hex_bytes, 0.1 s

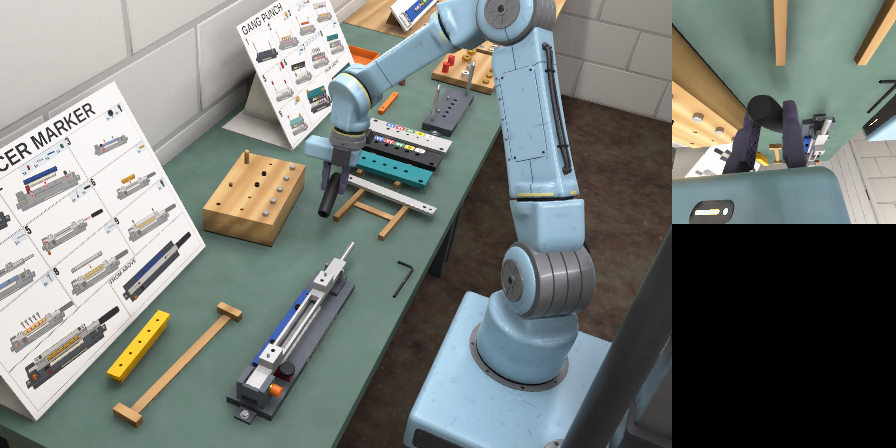R 73 768 1090, -7 98 -20, 96 1 -28, 24. Base. Camera 1717, 5 62 78, 100 -9 0

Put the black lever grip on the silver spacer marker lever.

7F58F389882B6F7864FE9800800800
